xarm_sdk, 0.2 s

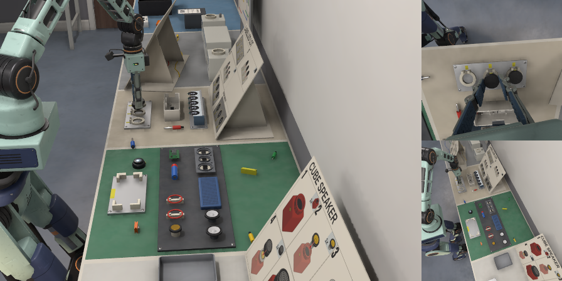R 313 462 54, 1 1 -100, -20 98 1, 38. Base. Camera 466 -1456 894, 5 88 -47, 100 -6 -2
arm.set_servo_cartesian([313.2, 462.3, 53.8, 179.6, 0.4, -168.7])
arm.set_gripper_position(235)
base.move(0.0, 0.0, 0.0)

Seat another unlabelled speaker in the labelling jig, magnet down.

arm.set_servo_cartesian([315.4, 460.4, 44.1, 179.5, 0.5, -168.7])
arm.set_gripper_position(0)
base.move(0.0, -0.3, 0.0)
